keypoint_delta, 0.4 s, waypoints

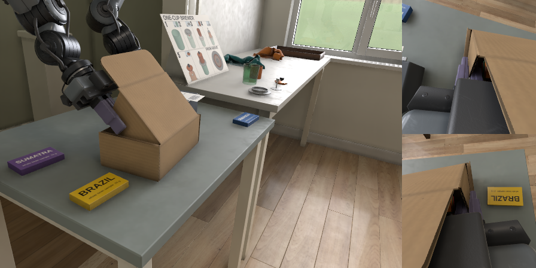R -155 249 596, 68 68 -27, -36 -1 -93, 7. L -76 249 792, 68 68 -27, -39 1 -92, 7. Base. Camera 357, 3 39 92, 100 -8 0

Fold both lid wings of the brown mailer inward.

R501499501506502517492502482 L500500499502502507497502496 B500500500
